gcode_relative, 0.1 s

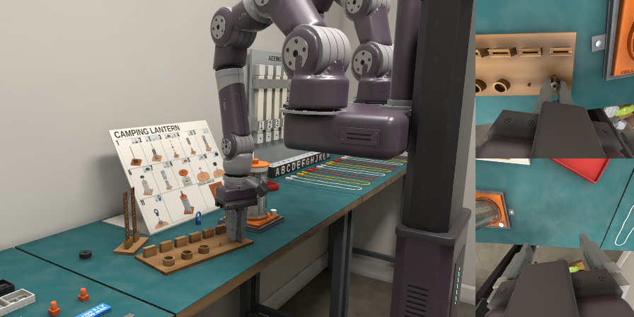R 338 -298 218, -1 0 -100, 27 -96 0, 94. L 284 122 28, 0 0 -100, -38 -93 0, 16. Base. Camera -304 978 407, 56 -81 -18, -82 -57 2

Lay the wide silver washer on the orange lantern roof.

T2 G91 G1 X0.0 Y0.1 Z8.8 A0.0 B0.0 C0.0 S0.0
